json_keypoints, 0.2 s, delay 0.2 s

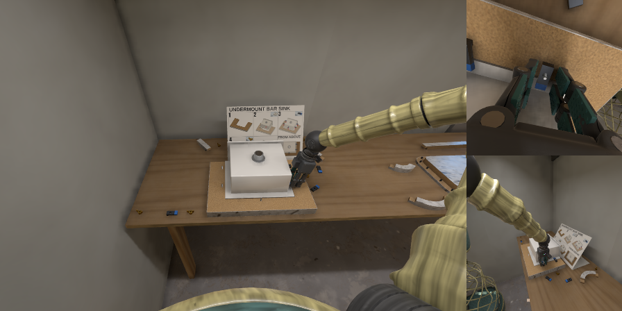R 626 -501 908, 5 17 -98, -96 28 0, 31. Base. Head -19 41. Camera 131 -29 1609, 71 -24 -66, -32 -95 0
{"arm": {"points": [620.2, -520.7, 1026.4, 650.5, -507.8, 908.3, 601.9, -493.7, 908.2]}, "base": [0.0, 0.0, 0.000], "head": [-0.329, 0.720]}

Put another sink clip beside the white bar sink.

{"arm": {"points": [606.0, -532.0, 1057.5, 643.7, -539.9, 939.2, 594.6, -496.5, 938.8]}}
